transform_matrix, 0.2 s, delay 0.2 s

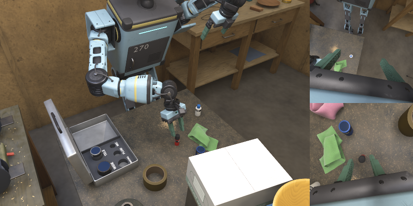R 610 -139 92, 33 5 -94, 15 -99 0, 45. L 464 134 443, -42 -1 -91, -1 100 -1, 110. Base. Camera 1238 -627 930, -66 39 -65, 51 86 0
right matrix: 0.932 0.153 0.330 0.610 0.145 -0.988 0.048 -0.139 0.333 0.003 -0.943 0.092; gripper: 0.045
left matrix: -0.907 -0.013 -0.421 0.464 -0.009 1.000 -0.010 0.134 0.421 -0.006 -0.907 0.443; gripper: 0.110
base: 0.000 0.000 0.000

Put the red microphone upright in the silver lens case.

right matrix: 0.933 0.144 0.330 0.611 0.137 -0.990 0.045 -0.139 0.333 0.003 -0.943 0.070
